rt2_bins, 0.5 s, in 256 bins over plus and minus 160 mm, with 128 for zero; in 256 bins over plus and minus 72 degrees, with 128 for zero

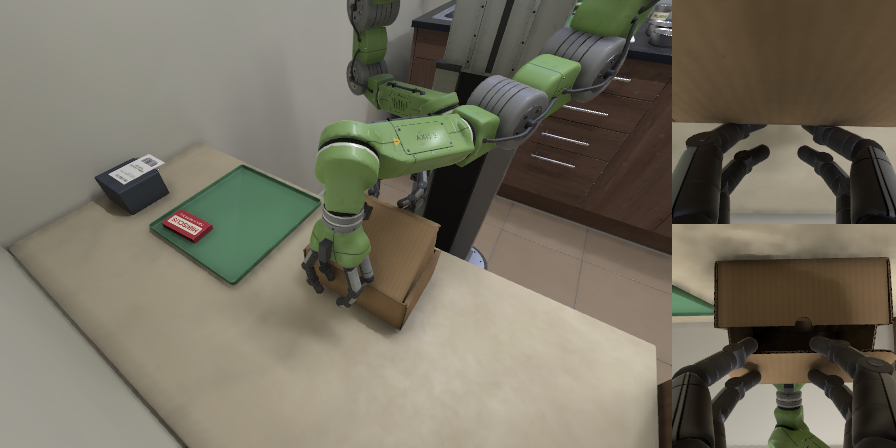R 398 -31 126, 93 0 -37, 0 100 0, 50, tips 19 -33 147, 18 33 147, -18 32 147, -18 -33 146. L 600 -23 71, 15 1 -99, 0 100 1, 30, tips 18 23 146, 18 -23 147, -18 -22 146, -18 23 146. Base. Camera 847 158 542, -57 -41 -71, -57 82 -2

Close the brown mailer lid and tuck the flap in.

0 145 128 122 128 141 127 154 128 128 128 128 128 128 128 129 128 128 128 128 128 128 128 128 128 128 193 129 128 129 128 128 128 128 128 128 128 128 128 128 128 128
